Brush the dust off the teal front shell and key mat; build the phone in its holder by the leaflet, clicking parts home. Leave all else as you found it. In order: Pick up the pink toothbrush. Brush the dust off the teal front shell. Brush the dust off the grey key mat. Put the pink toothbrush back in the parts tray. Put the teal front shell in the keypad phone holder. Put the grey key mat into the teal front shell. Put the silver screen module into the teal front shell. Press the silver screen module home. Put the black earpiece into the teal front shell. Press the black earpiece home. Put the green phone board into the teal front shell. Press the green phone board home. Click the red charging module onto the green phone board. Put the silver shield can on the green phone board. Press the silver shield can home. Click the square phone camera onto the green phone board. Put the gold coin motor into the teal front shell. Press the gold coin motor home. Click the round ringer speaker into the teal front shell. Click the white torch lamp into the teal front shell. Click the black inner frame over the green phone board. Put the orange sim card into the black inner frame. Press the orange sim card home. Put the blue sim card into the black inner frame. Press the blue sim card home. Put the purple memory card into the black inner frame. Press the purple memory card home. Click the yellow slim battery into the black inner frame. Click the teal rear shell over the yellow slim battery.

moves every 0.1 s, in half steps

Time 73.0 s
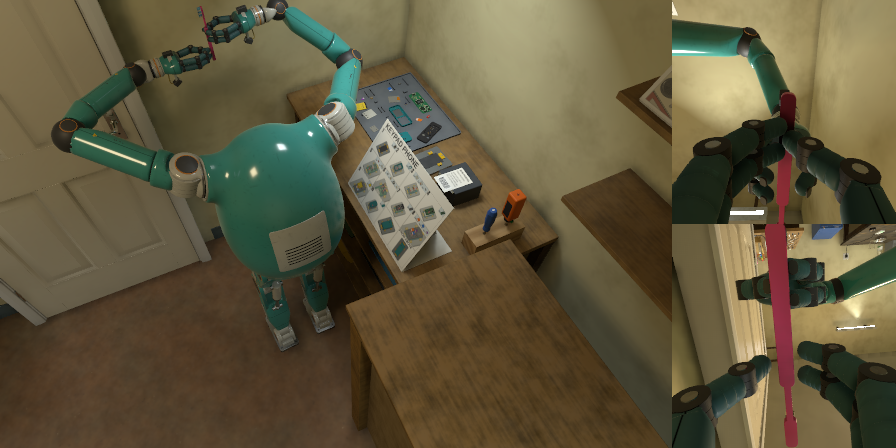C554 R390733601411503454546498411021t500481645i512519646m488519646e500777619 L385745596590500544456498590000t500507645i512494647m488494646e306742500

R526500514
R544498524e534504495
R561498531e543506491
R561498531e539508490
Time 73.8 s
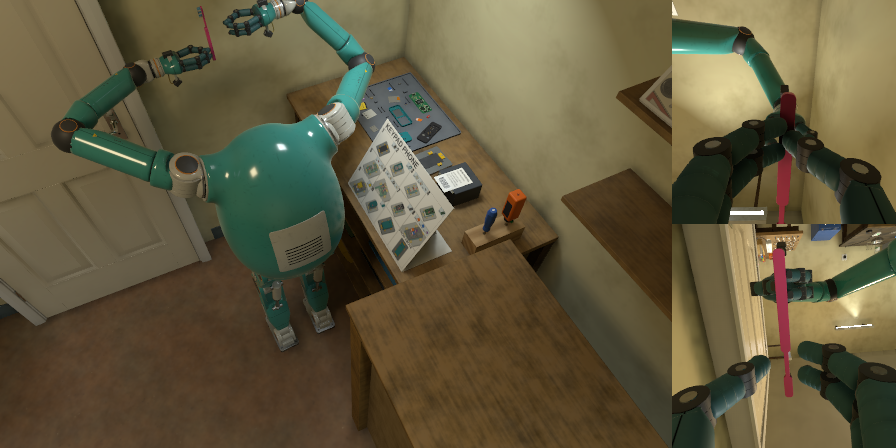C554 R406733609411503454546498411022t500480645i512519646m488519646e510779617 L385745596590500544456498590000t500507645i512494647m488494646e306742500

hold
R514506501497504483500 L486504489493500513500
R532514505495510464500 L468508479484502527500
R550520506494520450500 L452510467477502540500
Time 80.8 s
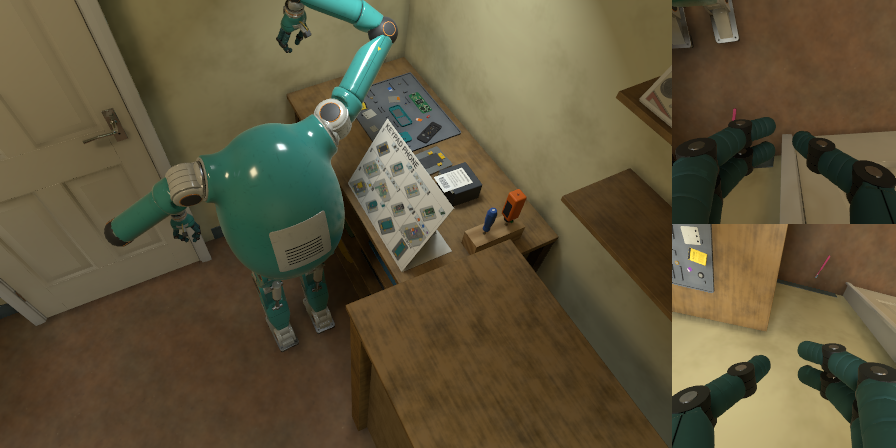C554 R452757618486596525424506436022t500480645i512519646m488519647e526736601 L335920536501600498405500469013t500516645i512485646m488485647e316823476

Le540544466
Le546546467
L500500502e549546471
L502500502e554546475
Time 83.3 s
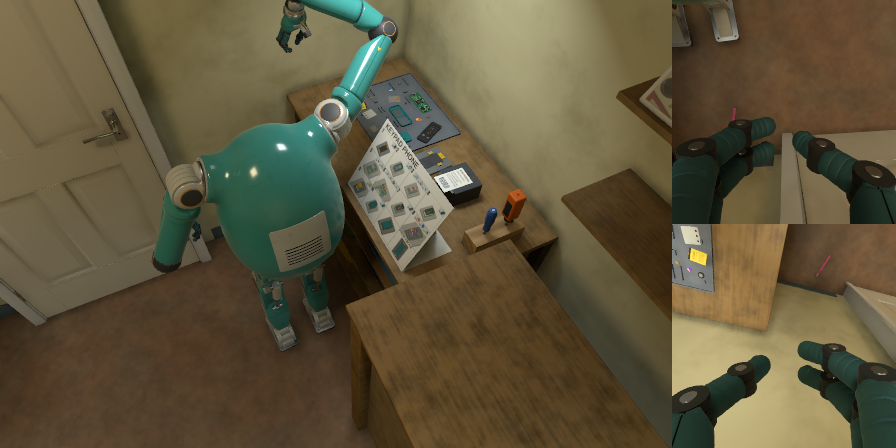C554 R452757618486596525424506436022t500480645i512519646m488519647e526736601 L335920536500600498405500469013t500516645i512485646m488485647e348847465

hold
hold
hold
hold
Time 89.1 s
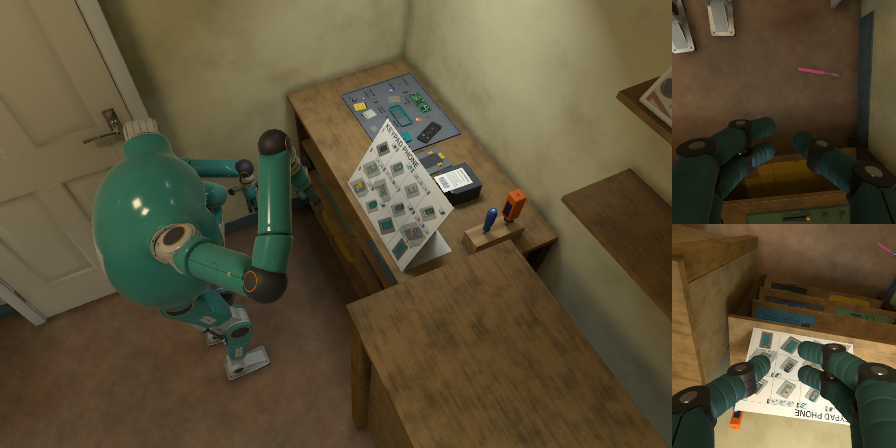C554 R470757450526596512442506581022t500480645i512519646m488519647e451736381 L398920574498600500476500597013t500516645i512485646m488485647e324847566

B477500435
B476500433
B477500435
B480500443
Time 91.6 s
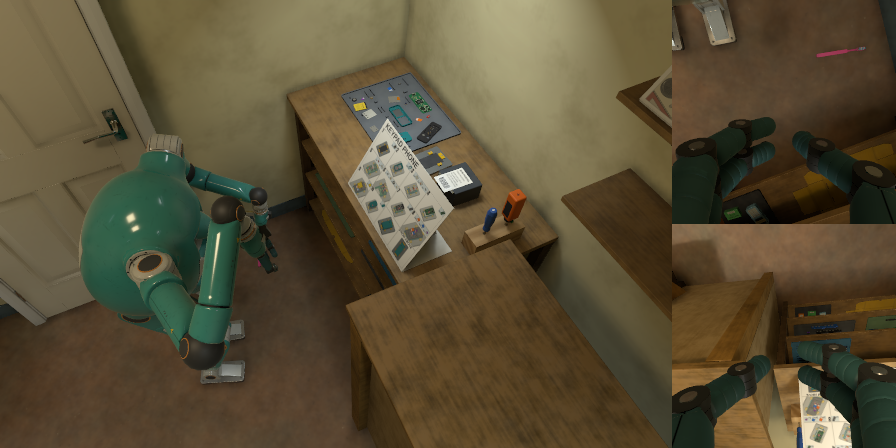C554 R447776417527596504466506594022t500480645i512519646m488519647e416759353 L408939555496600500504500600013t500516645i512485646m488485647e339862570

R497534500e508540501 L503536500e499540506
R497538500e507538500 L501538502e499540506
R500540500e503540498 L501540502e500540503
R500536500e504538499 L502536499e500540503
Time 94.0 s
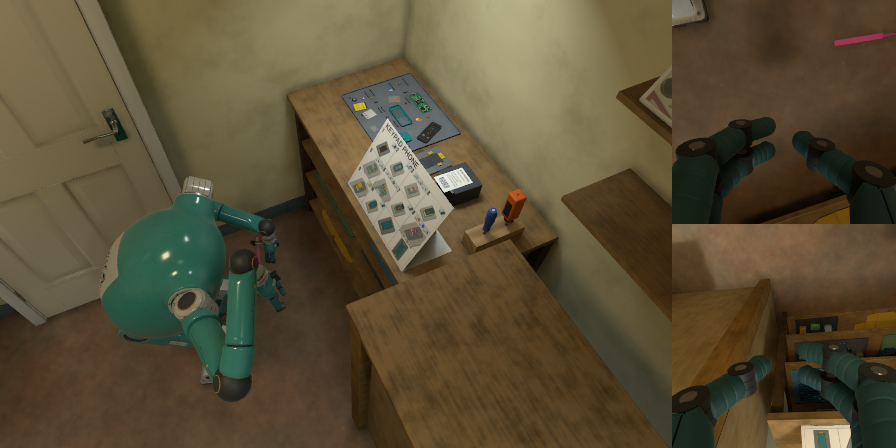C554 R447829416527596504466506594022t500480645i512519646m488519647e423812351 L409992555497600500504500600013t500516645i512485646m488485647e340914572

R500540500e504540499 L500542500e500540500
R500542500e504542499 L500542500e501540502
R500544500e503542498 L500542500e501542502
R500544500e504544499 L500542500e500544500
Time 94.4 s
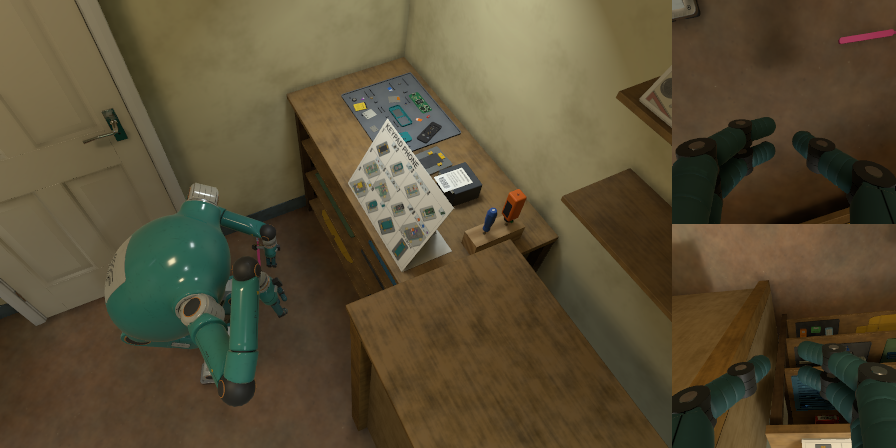C554 R447838416527596504466506594022t500480645i512519646m488519647e424820351 L409999555497600500504500600013t500516645i512485646m488485647e340923572

R500542500e507544500 L502542499e500544500
R500542500e506542498 L502542499e500542500
R500540500502500499500e504540499 L500538500e500540500
R500540500e506542498 L500538500e500540500
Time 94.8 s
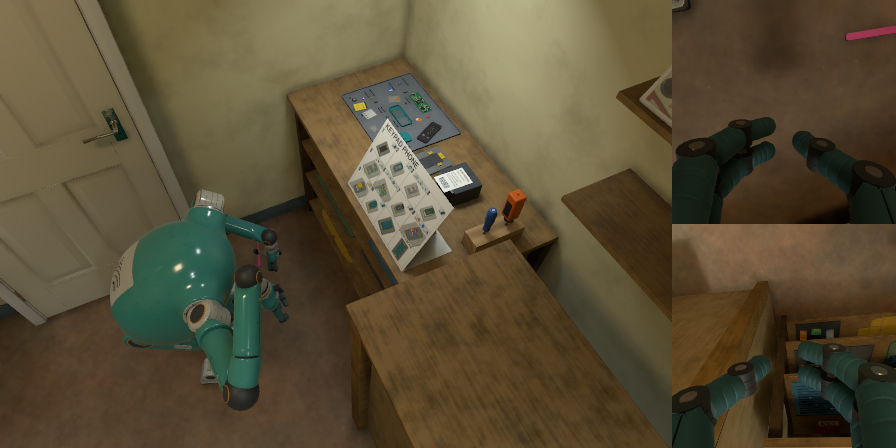C554 R447847417528596504466505594022t500480645i512519646m488519647e425830351 L410999555497600500504500600013t500516645i512485646m488485647e340932572

R506544501e511544501 L500538500e500540500
R511548501500500503500e515546503 L503538500e499540498
R513544500498500504500e519544505 L501534502e497538500
R511536501498500504500e520540507 L500526500e496536501
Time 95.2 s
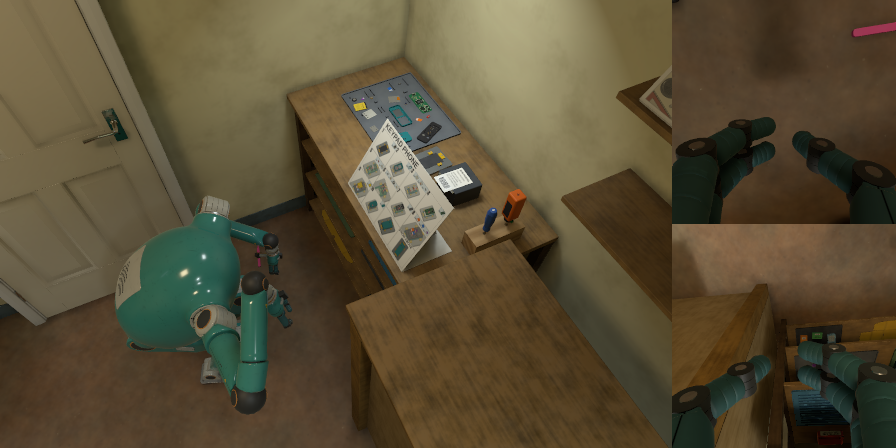C554 R449857417526596504466505594022t500480645i512519646m488519647e428840351 L410999555497600500504500600013t500516645i512485646m488485647e340941572

R508528501e515530506 L500518500499500498500e497528500
R506518501e508520501 L502514499e498516497
R503510500 Le499508496
L500504500
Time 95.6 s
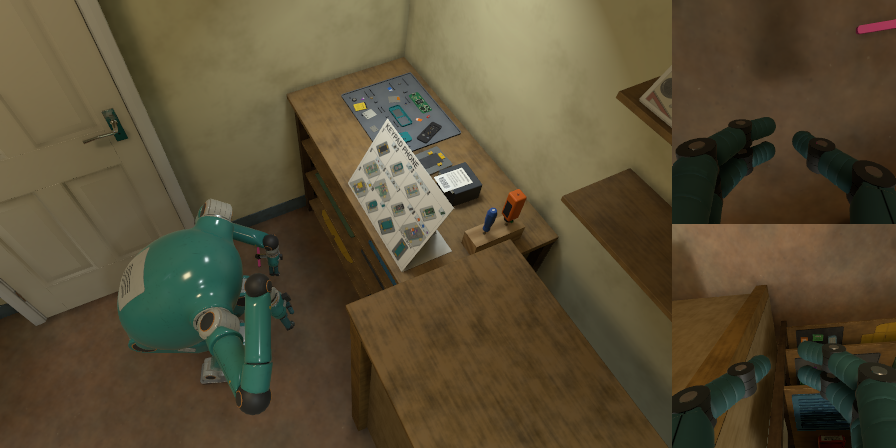C554 R450860417525597504466505594022t500480645i512519646m488519647e430844352 L410999555498600500504500600013t500516645i512485646m488485647e340945571

hold
hold
E443500
hold
hold
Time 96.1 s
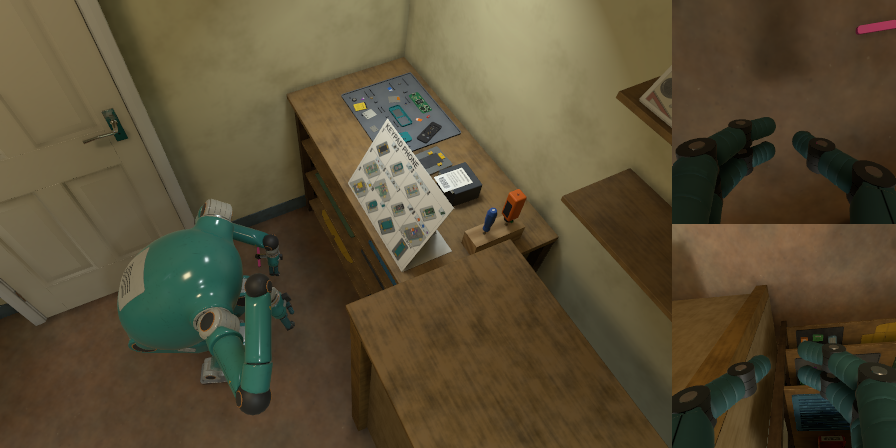C554 R450860417525597504466505594022t500480645i512519646m488519647e430844352 L410999555498600500504500600013t500516645i512485646m488485647e340945571

hold
hold
hold
L492512512500484500500t500499500i500501500m500501500
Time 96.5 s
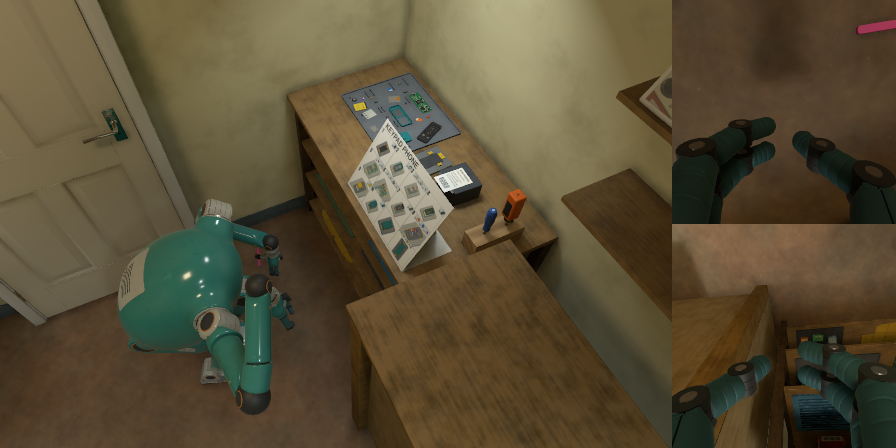C554 R450860417525597504466505594022t500480645i512519646m488519647e430844352 L410999555498600500504500600013t500516645i512485646m488485647e340945571

L485526527503466500500t500494498i500505498m500505498
L476538537503450500500t500498500i500502500m500502500
L472544544501438498500t500493497i500506498m500506498
L468548549501432498500t500500501i500500501m500500501
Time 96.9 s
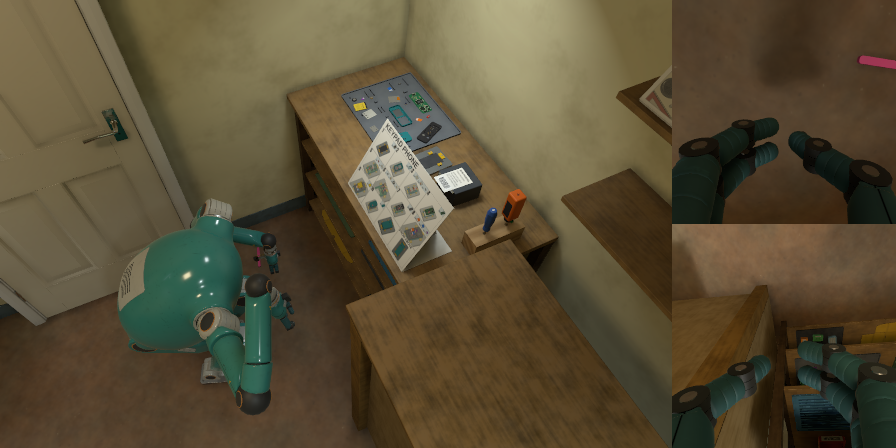C554 R450860417525597504466505594022t500480645i512519646m488519647e430844352 L405999563498600500468499595007t500512644i512488646m488488646e335946565

L468548549503432500500t500495498i500504499m500504499
L467546551503432500500t500502501i500499500m500499500
L467544553503432500500t500503502i500498501m500498501
L466540555501434498500t500504502
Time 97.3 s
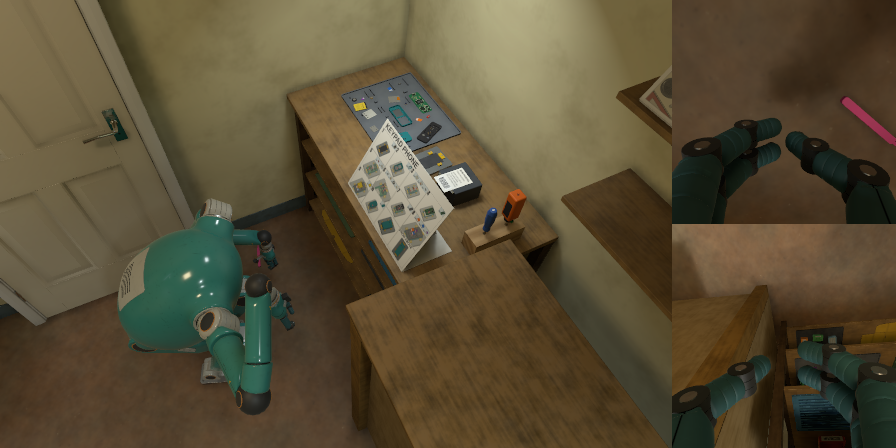C554 R450860417525597504466505594022t500480645i512519646m488519647e430844352 L398999574498600500425499566004t500511644i512489645m488490646e333948556

L464536556501434498500i500498501
L463532558503432500500
L462528559502432501500
L460522561502432501500
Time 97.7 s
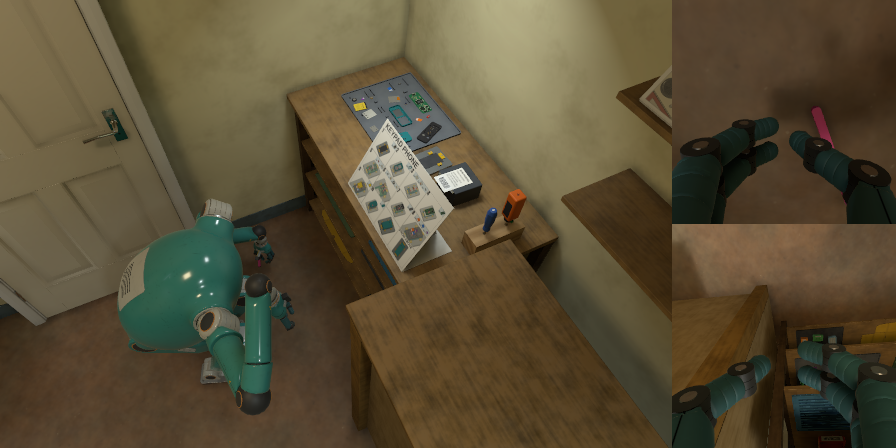C554 R450860417525597504466505594022t500480645i512519646m488519647e430844352 L390999587499600499402499521008t500513645i512487647m488488647e335951551

L463518561503436500500
L466516555501454498500
L471514546500476500500
L478508534502490501500
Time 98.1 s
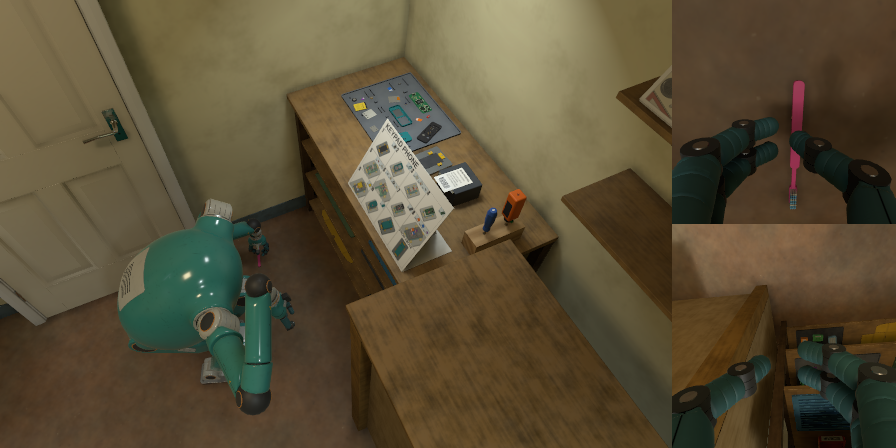C554 R450860417525597504466505594022t500480645i512519646m488519647e430844352 L382999599500600499401500485008t500513645i512487647m488488647e338952552

L486504522
L492502512
hold
hold
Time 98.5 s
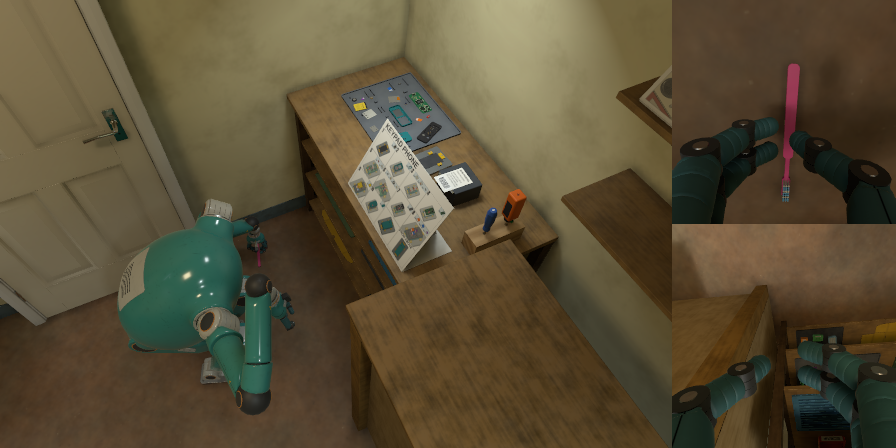C554 R450860417525597504466505594022t500480645i512519646m488519647e430844352 L380999602499600500401499484008t500513645i512487647m488488647e338952554

hold
L499510502
L496520502
L493528505501502498500
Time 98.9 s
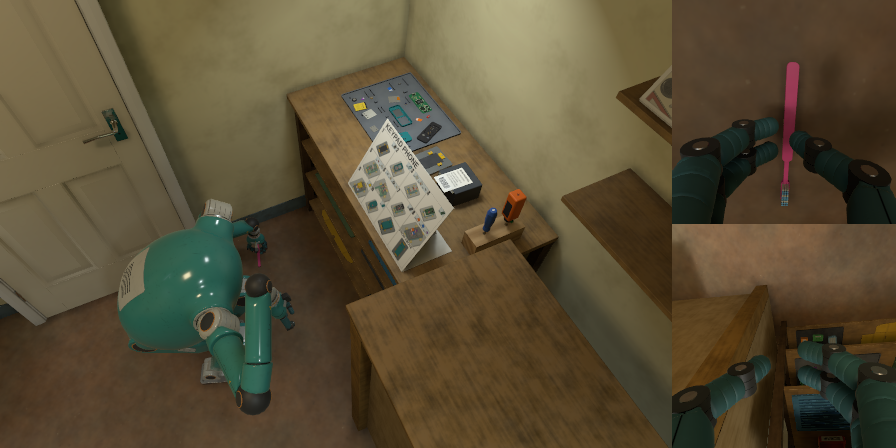C554 R450860417525597504466505594022t500480645i512519646m488519647e430844352 L380999602499600500401499484008t500513645i512487647m488488647e339952554

L492536506
L493540505
L495538503
L497528503
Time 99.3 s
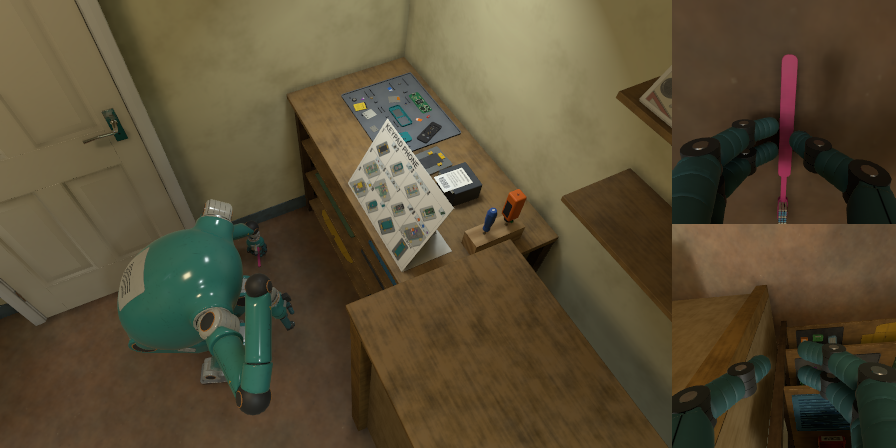C554 R450860417525597504466505594022t500480645i512519646m488519647e430844352 L378999603500600500401500485008t500513645i512487647m488488647e344954556

L500518500
L500508500
hold
hold
Lt500496500i500504500m500504500
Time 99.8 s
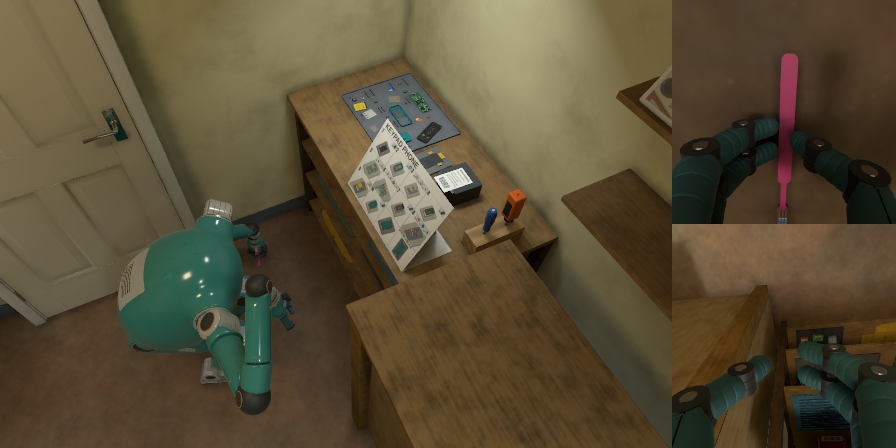C554 R450860417525597504466505594022t500480645i512519646m488519647e430844352 L378999604500600500401500485008t500513645i512487647m488488647e346954557

Lt500495500i500505500m500505500
Lt500495500m500505500
Lt500495500i500502500m500506500
Lt500498499i500502499m500502499
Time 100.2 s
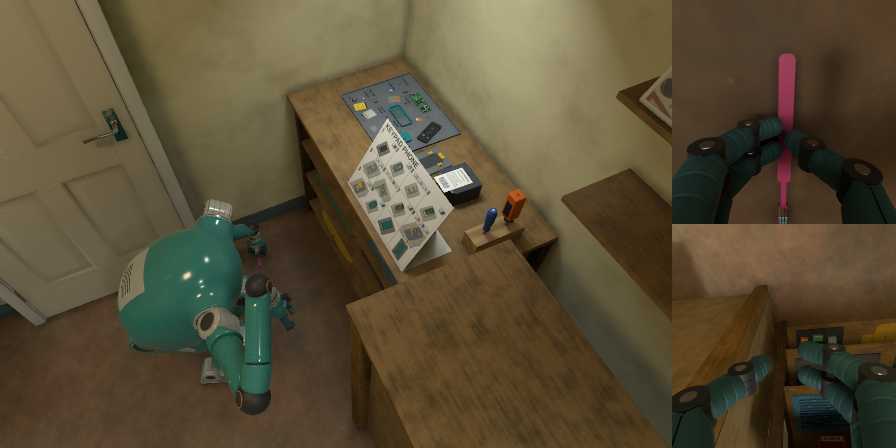C554 R450860417525597504466505594022t500480645i512519646m488519647e430844352 L379999604500600500401500485000t500508646i512491647m488492647e346954557

Lt500494498i500505498m500505498
L498504499t500493497i500507498m500507497
Lt500493497
Li500506498
L498498499
L498494499
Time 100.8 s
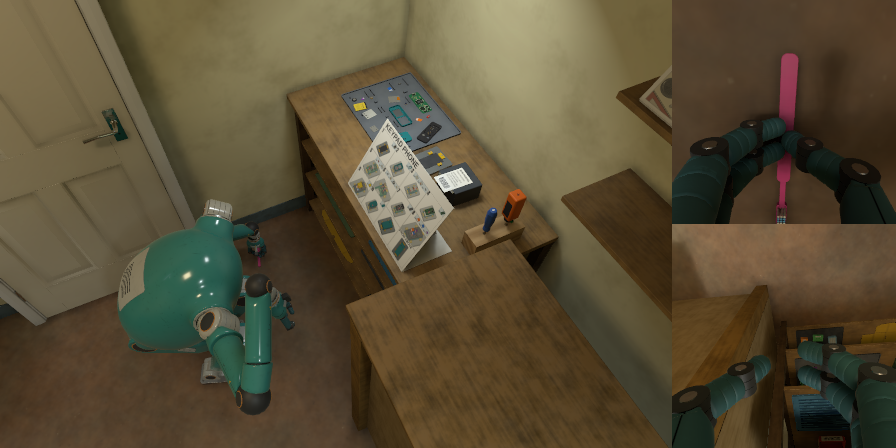C554 R450860417525597504466505594022t500480645i512519646m488519647e430844352 L378999604500600500401500485000t500507645i512493646m488494647e345954557

L500488500
L500482500
L502480501
L503480500
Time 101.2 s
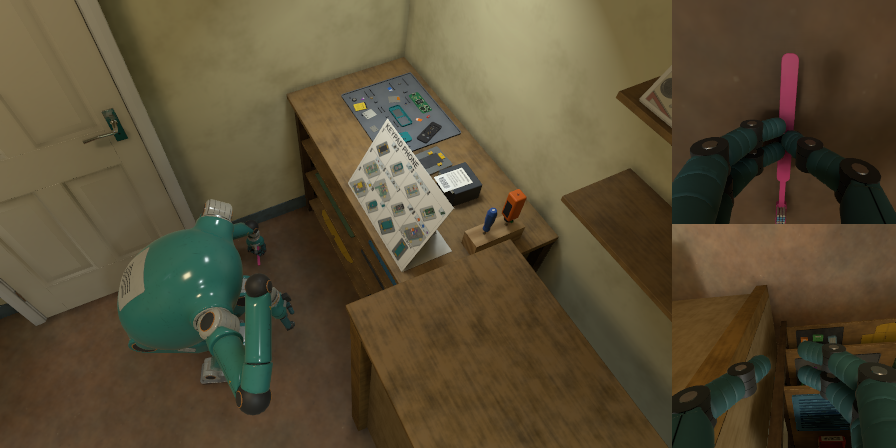C554 R450860417525597504466505594022t500480645i512519646m488519647e430844352 L379999604500600500401500485000t500507645i512493646m488494647e343953556

L500486500
L500490500
L500496500498500499500
hold
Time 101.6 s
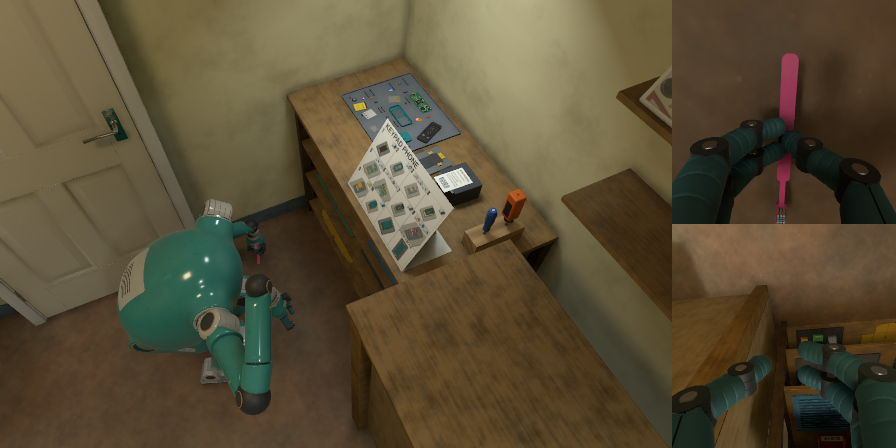C554 R450860417525597504466505594022t500480645i512519646m488519647e430844352 L378999603500600500401500485000t500507645i512493646m488494647e341953556

L500500500
hold
L500498500
L500486500
L501470498
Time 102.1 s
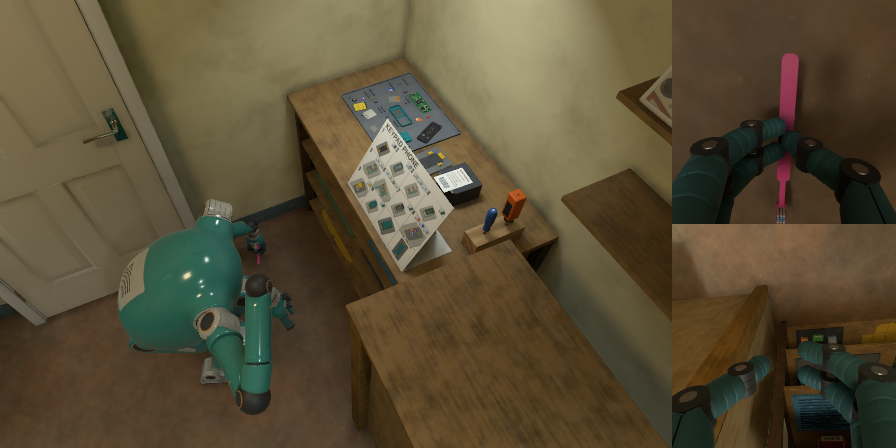C554 R450860417525597504466505594022t500480645i512519646m488519647e430844352 L379999603500600500401500485000t500507645i512493646m488494647e340952556

L504452495500508500500
L508444488500520500500
L513442482500528500500
L518446476498534499500
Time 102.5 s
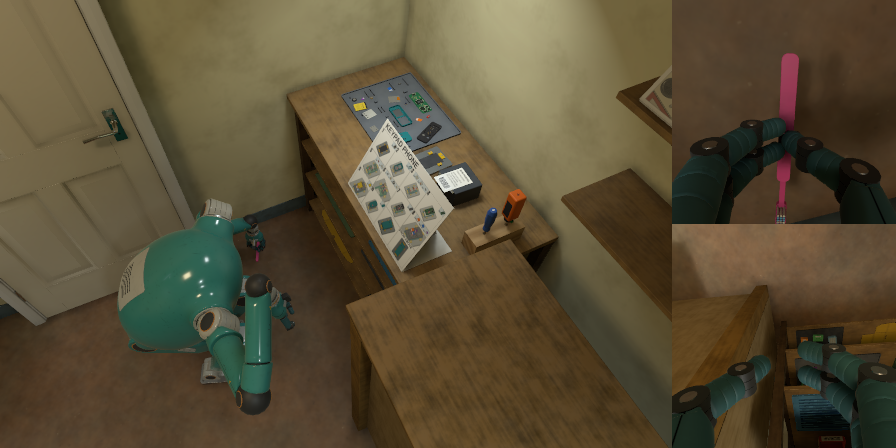C554 R450860417525597504466505594022t500480645i512519646m488519647e430844352 L380999601500600500400500498000t500507645i512493646m488494647e333949554

L525452468498536499500
L528458461500538500500
L530464457500538500500
L531470455498536499500
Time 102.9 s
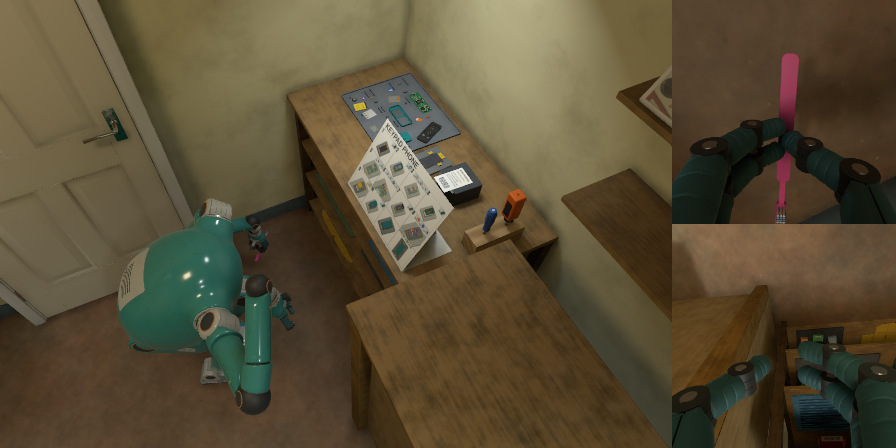C554 R450860417525597504466505594022t500480645i512519646m488519647e430844352 L386999593500600501403500526000t500507645i512493646m488494647e327945555

L534474455498536499500
L535474454500538500500
L534474452500538500500
L534476452499536502500
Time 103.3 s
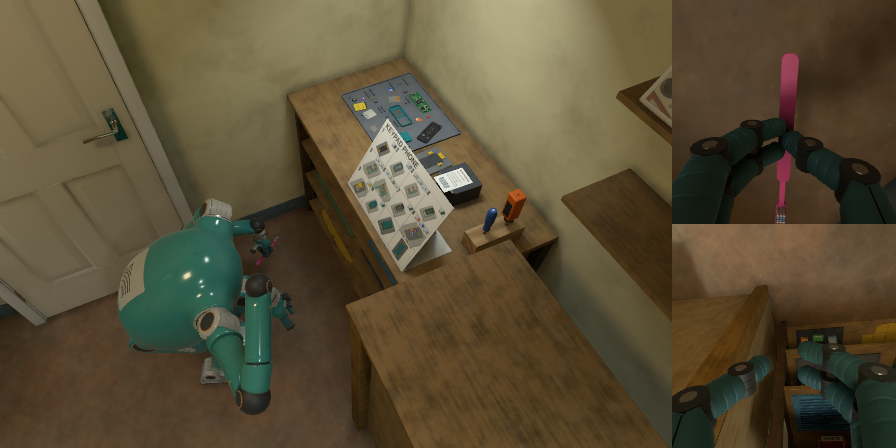C554 R450860417525597504466505594022t500480645i512519646m488519647e430844352 L393999583501600501415500552000t500507645i512493646m488494647e327944556

L534476452497536500500
L536476452498538499500
L535476451500538500500
L535476454500536500500
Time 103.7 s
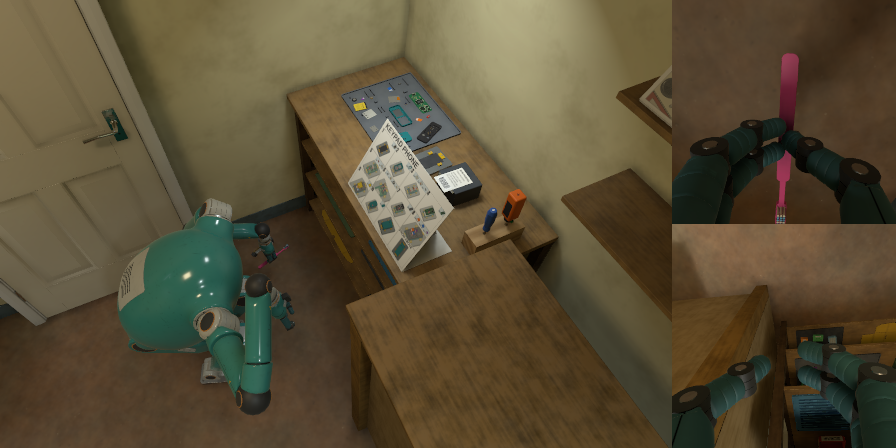C554 R450860417525597504466505594022t500480645i512519646m488519647e430844352 L401999572500600500433500574000t500507645i512493646m488494647e329945559

L530478460498532499500
L525482466498526499500
L519486475500520500500e514502517
L513492482499514502500
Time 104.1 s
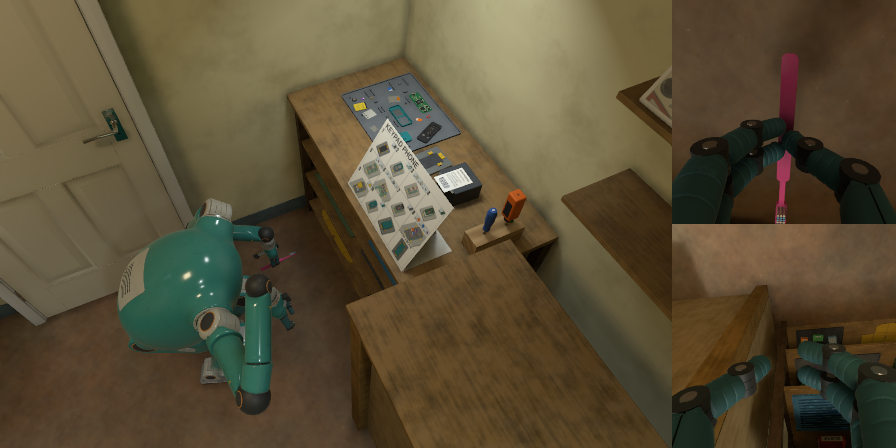C554 R450860417525597504466505594022t500480645i512519646m488519647e430844352 L406999564501600500449500586000t500507645i512493646m488494647e332945562

L507496492
L501498498
hold
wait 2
R500496500 L500496500
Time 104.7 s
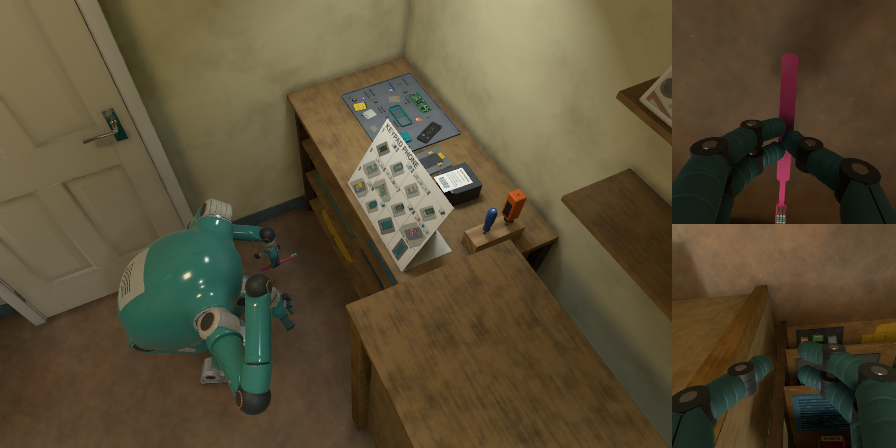C554 R450860417525597504466505594022t500480645i512519646m488519647e430844352 L407999563500600499452501588000t500507645i512493646m488494647e333946563

R497490500e496488499 L500490500501500498500e498492496
R497482500e493480499 L500484500e499486492
R497476500e493476499 L500478500e499480492
R500472500e494472500 L502472501e501476493
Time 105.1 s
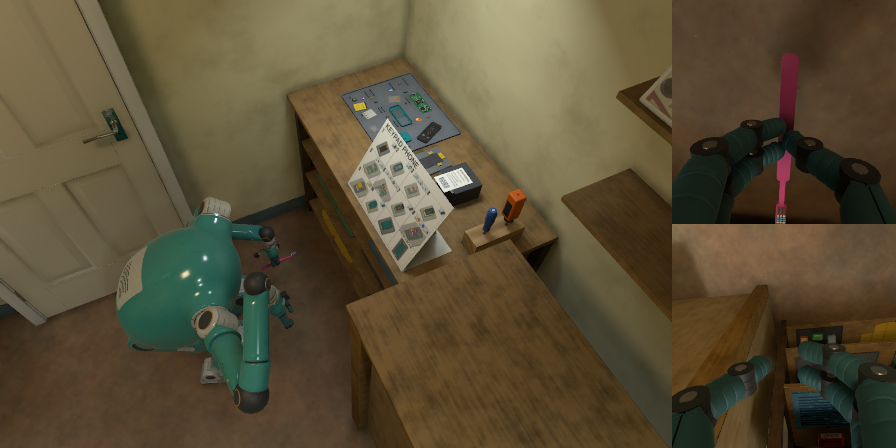C554 R450856417525597504466505594022t500480645i512519646m488519647e429841352 L407999563501600500452501588000t500507645i512493646m488494647e333943562

R500464500e493464499 L503464500e501468496
R500458500e493460499 L501458498e501464496
R500452500e493458502 L500454500e498462496
R498448499e498458506 L500450500e498462496
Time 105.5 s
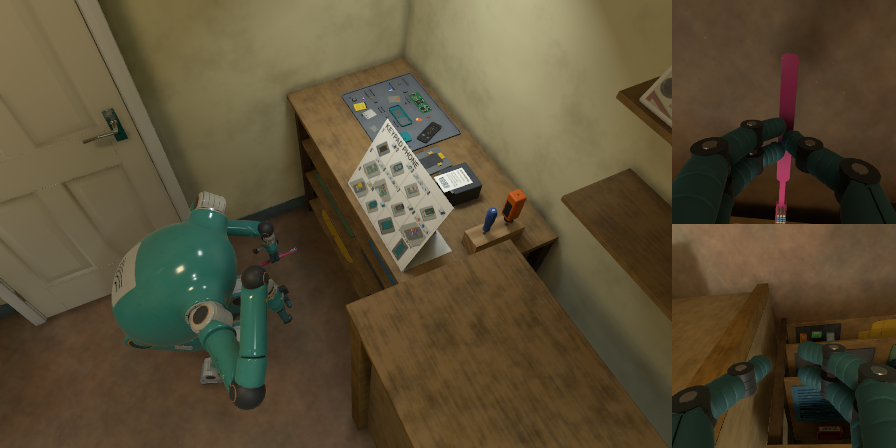C554 R449847417525597504466505594022t500480645i512519646m488519647e428832353 L408999563501600500452501588000t500507645i512493646m488494647e333935561

R497452500e496458502 L500452500e500460497
R500456500e492456501 L503456500e500460497
R500460500e489456498 L503460500e500460497
R500458500e490456499 L500458500e500460497
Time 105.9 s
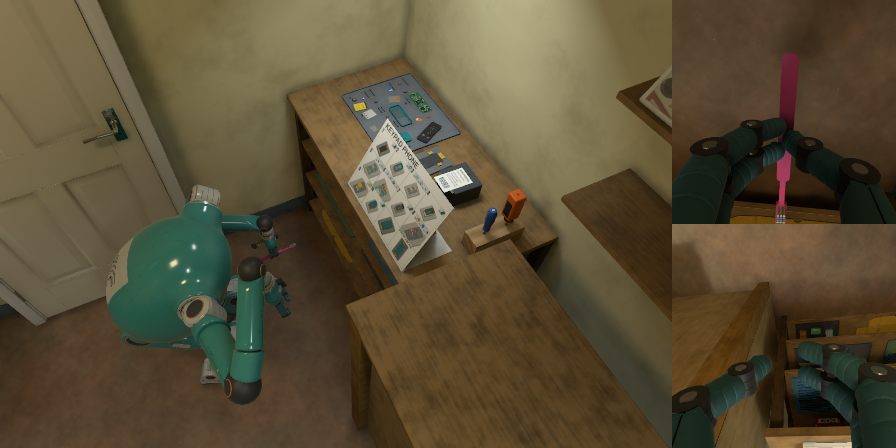C554 R449837417525597504466505594022t500480645i512519646m488519647e427822353 L408994563501600500452501588000t500507645i512493646m488494647e333927561

R500456500501500498500e492458501 L500458500e497460497
R500460500e490460499 L500462500e498460499
R500462500e490458499 L500460500e498460499
R502458501e493456502 L500458500e498460499
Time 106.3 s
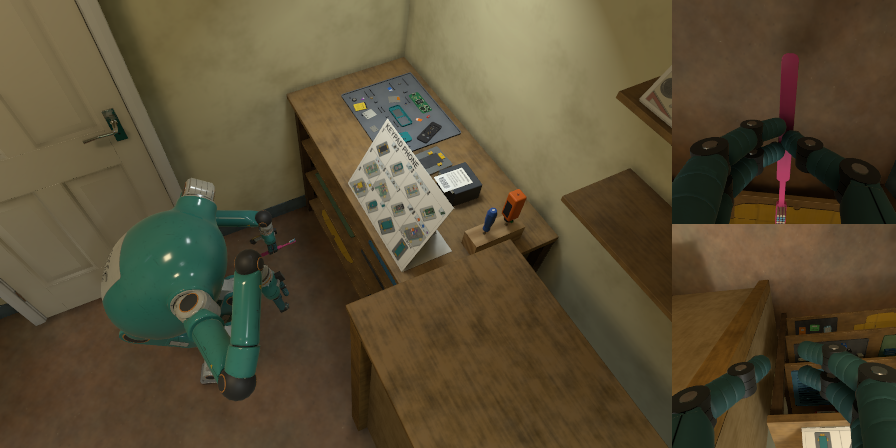C554 R449828417526597504466505594022t500480645i512519646m488519647e425813353 L408985563501600500452501588000t500507645i512493646m488494647e333918560

R502460501e493458502 L500460500e498460496
R500460500e494458500 L500460500500500500500e500460497
R500456500e493456502 L500456500e498460499
R500458500e495458503 L500458500e498462499
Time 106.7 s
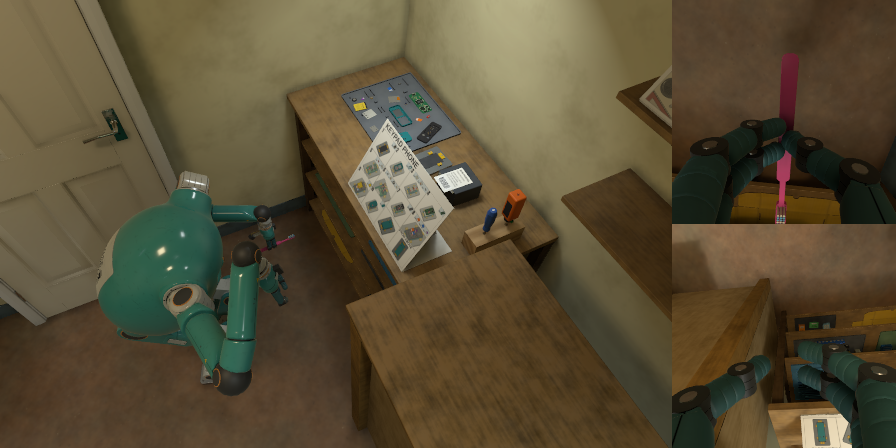C554 R449818417526597504466505594022t500480645i512519646m488519647e423803353 L408976563501600500452501588000t500507645i512493646m488494647e333909560

R500458500e497460503 L500458500e498462499
R501458498e496460502 L500458500e500462500
R500460500e496460502 L500460500e500462500
R500458500e497460503 L500458500e500462500
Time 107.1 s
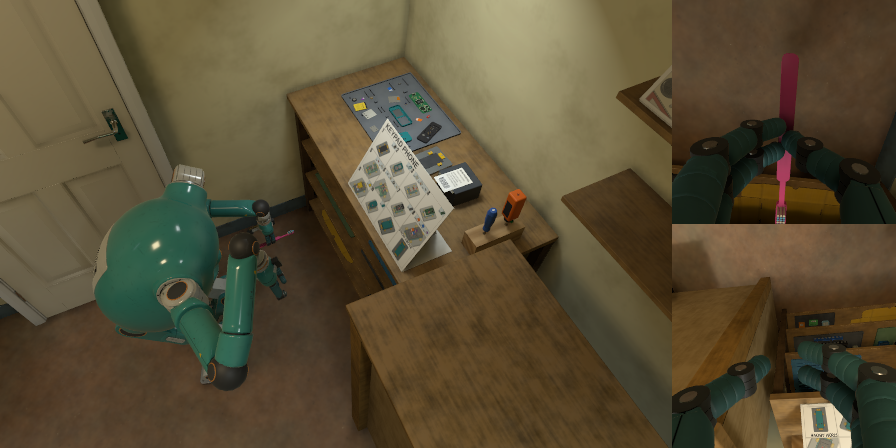C554 R449809417526597504466505594022t500480645i512519646m488519647e423795353 L408967563501600500452501588000t500507645i512493646m488494647e333901560

R502458501e497460503 L502458501e500462500
R502458501e499460504 L502458501e500462500
R500458500e497460503 L500460500e500462500
R500456500e497460503 L501456498e500462500
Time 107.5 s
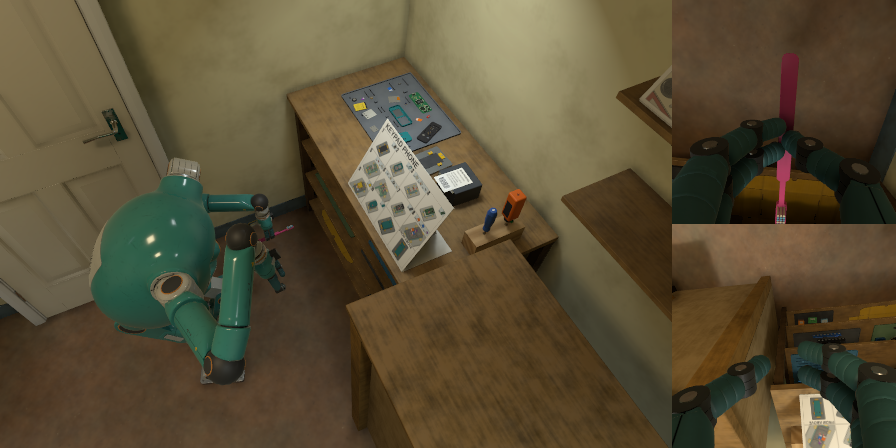C554 R450800417526597504466505594022t500480645i512519646m488519647e422786354 L408957563501600500452501588000t500507645i512493646m488494647e333892560

R500458500e497460503 L501458498e500462500
R500458500e497460503 L501458498e500462500
R500460500e496460502 L500460500e498462499
R498458499e496460502 L502458501e498462499
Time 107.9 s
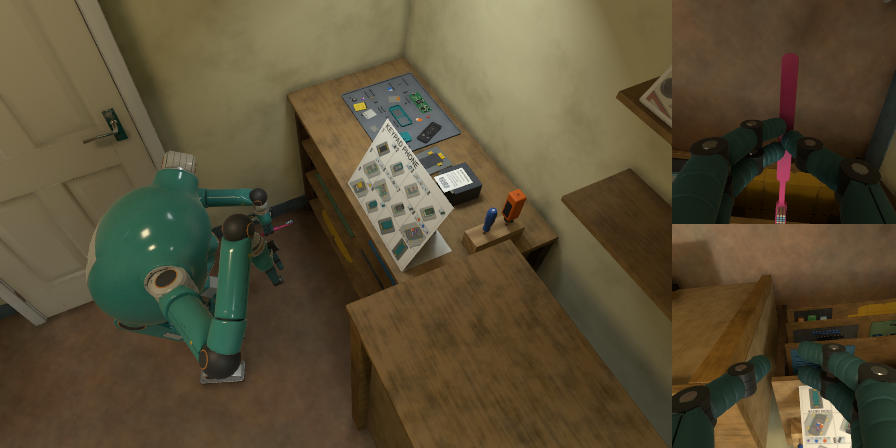C554 R450791417526597504466505594022t500480645i512519646m488519647e422777355 L408948563501600500452501588000t500507645i512493646m488494647e333884560

R498456499e496458502 L502458501e500460500
R500458500e493456502 L502456501e500458500
R500456500498500499500e493454502 L502454501501500498500e497458500
R499456502e492456501 L501456498e498458499
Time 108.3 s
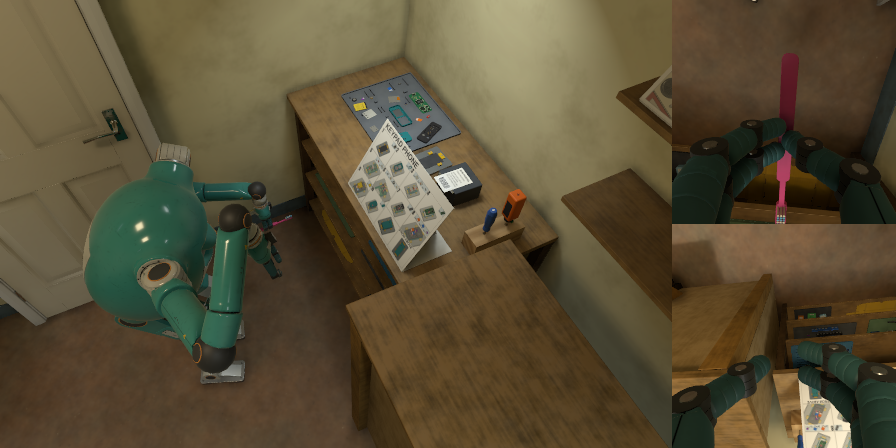C554 R449781417526596504466505594022t500480645i512519646m488519647e420767355 L409938563502600500452501588000t500507645i512493646m488494647e333875560

R497456500e490456499 L501458498e500458500
R500456500e490456499 L503458500e501458498
R500460500e487456499 L502460501e500458497
R500460500501500498500e486456498 L500460500e500456497
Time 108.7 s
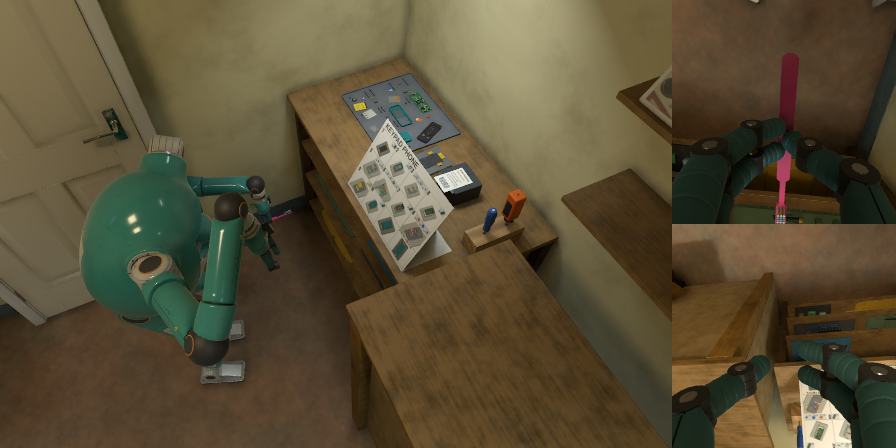C554 R449772417526596504466506594022t500480645i512519646m488519647e418757355 L409929563502600500452501588000t500507645i512493646m488494647e333866559

R500456500e484454500 L500458500e498454499
R500458500e483452501 L500458500e498454499
R500464500e480454501 L497464500e497456497
R500472500e479458500 L496472499e498458496
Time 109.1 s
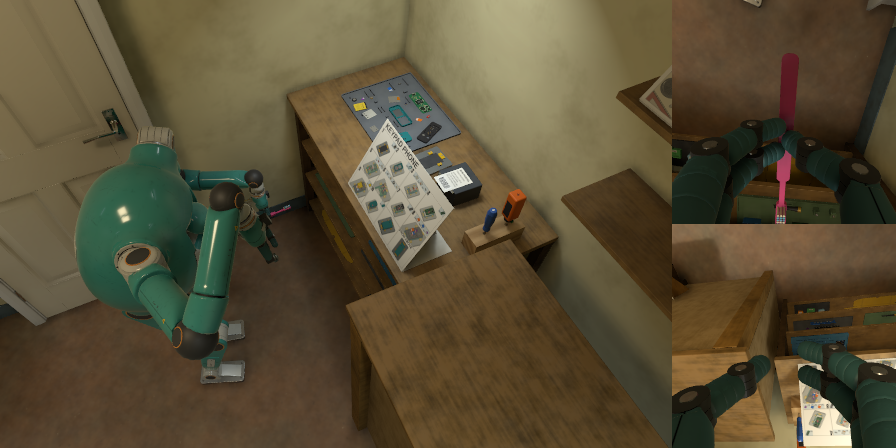C554 R449763417527596504466505594022t500480645i512519646m488519647e414748355 L409920563502600500452501588000t500507645i512493646m488494647e333856559

R502480501499500502500e483468501 L496478499e500466497
R503488500e492482503 L494486500499500502500e497478500
R506496500 L493494499e497490503
R504498501502500501500 L496498499500500503500e499496504
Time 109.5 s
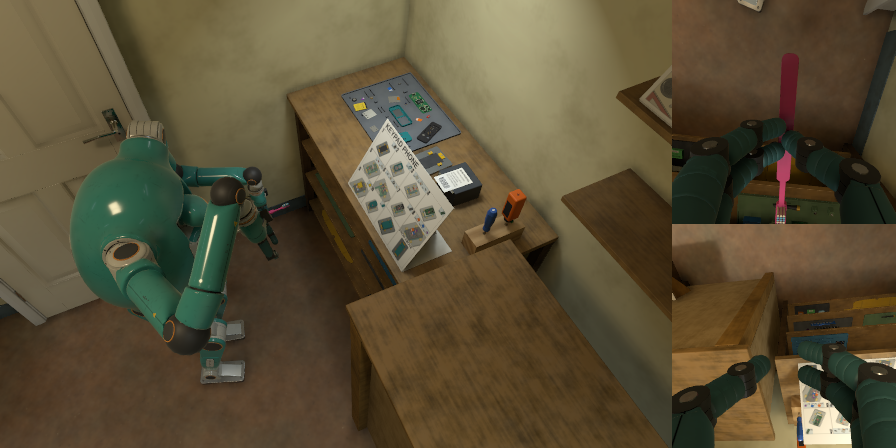C554 R450761417525597503466505594022t500480645i512519646m488519647e412743356 L407917563501600500452501588000t500507645i512493646m488494647e332851559

L500498500
L502496501
hold
hold
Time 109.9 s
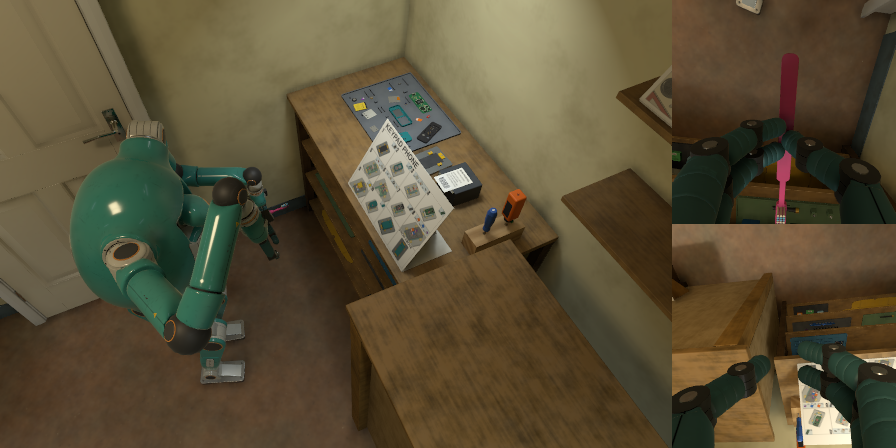C554 R450761417525597504466505594022t500480645i512519646m488519647e412743356 L407918563500600500452500588000t500507645i512493646m488494647e332851559

L503474505498506499500e500490524
R498498499 L506448511498512499500e499476552
Re506504502 L508424518501518498500e504460581
L509410521500522500500e510446596
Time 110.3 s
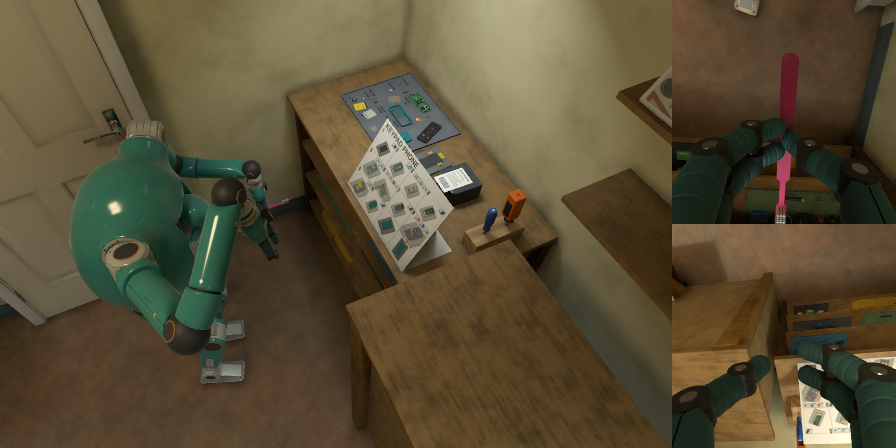C554 R450760417525597504466505594022t500480645i512519646m488519647e412744356 L408907565501600500459500591000t500507645i512493646m488494647e332846569

L507402522497524500500e513444586
L510398522498524499500e516440580
L509398521498522499500e518444568
L507400522499522502500e520440562
